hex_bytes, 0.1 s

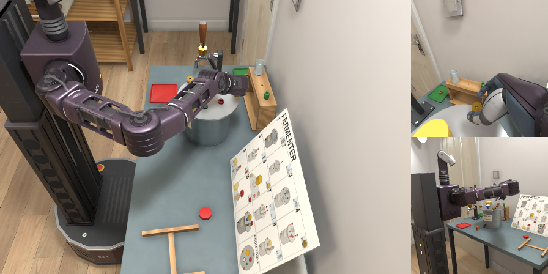R 100 741 857, -8 76 64, 99 1 12, 21, tips 12 16 105, 13 62 106, 5 36 62, -8 34 56, -18 33 50. Base. Camera 1722, 1 76 65, 100 -1 0

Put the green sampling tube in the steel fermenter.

8019108217A6831866C587FA7E58067FC82B8068008008008008008007FD80180C800800800
